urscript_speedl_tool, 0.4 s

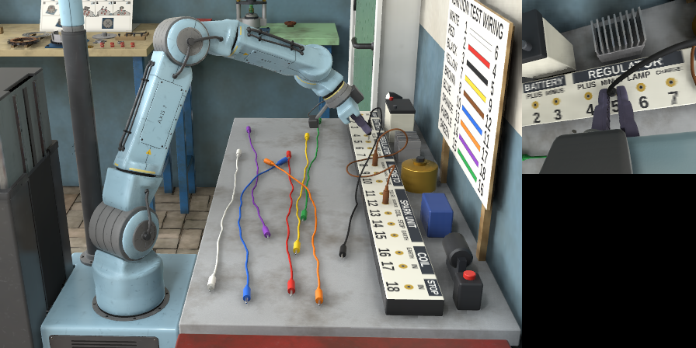R 243 529 1583, 66 75 -3, -5 0 -100, 10. Base. Camera 597, 0 38 93, 100 1 0

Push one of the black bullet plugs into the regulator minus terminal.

speedl(in_tool([-0.016, 0.001, 0.018, 0.00, 0.00, 0.00]), a=5)
rq_move(234)
set_base([0.000, 0.000, 0.000])
